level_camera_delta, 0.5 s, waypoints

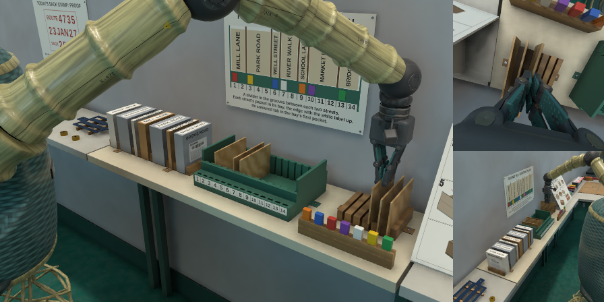R 359 461 887, 0 100 0, -77 0 64, 3. Base. Camera 585, -1 40 92, 100 3 0

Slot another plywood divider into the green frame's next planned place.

R456421532499500500497 B500500500
